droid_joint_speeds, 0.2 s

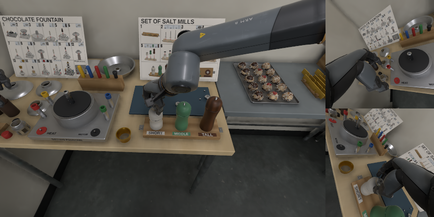R joints 113 55 -106 111 -99 39 -126, 487 28 993, 0 0 -100, 82 57 0, 31, tips 17 23 123, 26 70 124, 6 71 125, -13 41 66. L joints 86 131 -80 119 -91 63 -140, 439 444 1107, 0 1 -100, -88 -47 -1, 60, tips 16 -8 124, 27 -85 125, 6 -85 125, -13 -40 66. Torso joints 641. Base. Head 0 49. Camera 128 0 1394, 66 0 -75, 0 -100 0

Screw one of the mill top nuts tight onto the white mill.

[-0.03, 0.04, 0.01, -0.02, 0.11, -0.08, -0.28, 0.68, 0.000, 0.000, 0.000, 0.000, 0.000, 0.000, 0.000, 0.000, 0.000, 0.000, 0.000, 0.000, 0.00, 0.01, 0.00, 0.00, 0.00, -0.01, -0.01, 0.37, 0.000, 0.000, 0.000, 0.000, 0.000, 0.000, 0.000, 0.000, 0.000, 0.000, 0.000, 0.000, 0.000, 0.000, 0.000, 0.00, 0.00, 0.00]
